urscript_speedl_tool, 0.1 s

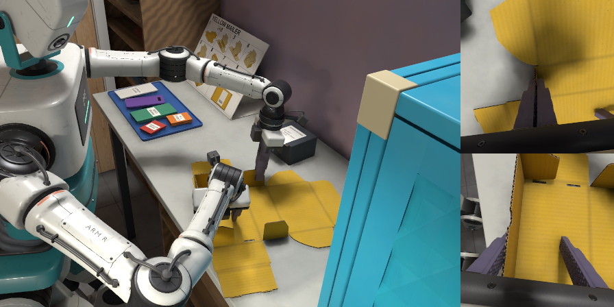R -18 760 820, -8 86 50, 99 0 16, 80. L 99 736 974, -13 99 -3, 21 0 -98, 2. Base. Camera 780, 1 56 83, 100 -2 0

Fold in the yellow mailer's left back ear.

speedl(in_tool([0.000, 0.000, 0.000, 0.00, 0.00, 0.00]), a=5) # right
rq_move(95) # right
speedl(in_tool([-0.074, -0.002, -0.041, 0.00, 0.00, 0.00]), a=5) # left
rq_move(247) # left
set_base([0.000, 0.000, 0.00])
